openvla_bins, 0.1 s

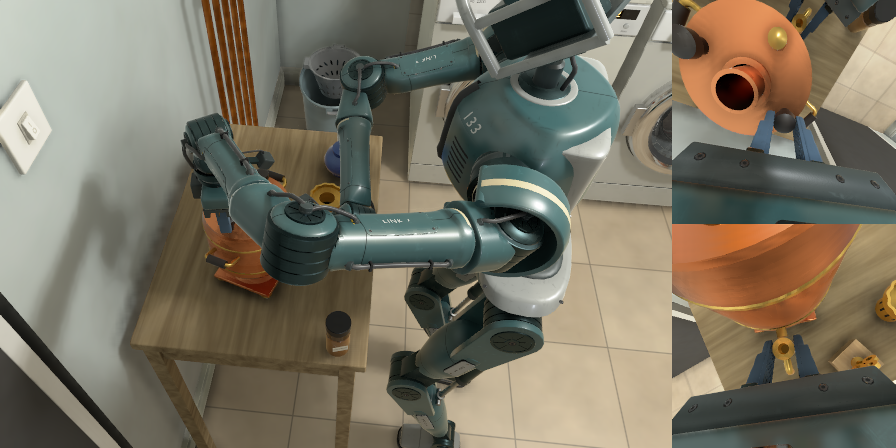R -71 68 1174, -51 34 79, 40 -72 57, 27. L -204 -9 1056, -2 62 79, 7 78 -62, 27. Base. Camera 1074, 2 -62 -79

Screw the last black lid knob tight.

128 128 128 128 128 128 53 128 128 128 127 154 161 53 128 128 128
